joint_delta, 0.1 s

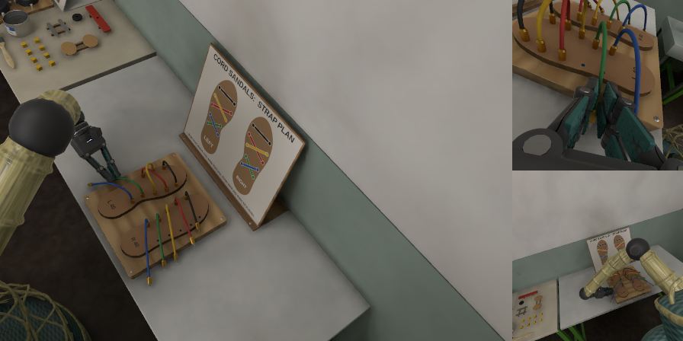R joints 128 -16 50 99 -62 -98 165, 591 108 42, 17 -81 -56, -98 -21 0, 11. Torso joints 513. Base. Camera 456 -715 1206, 37 43 -82, 83 -55 8

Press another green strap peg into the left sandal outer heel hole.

R500500500500500500500490 B500500500
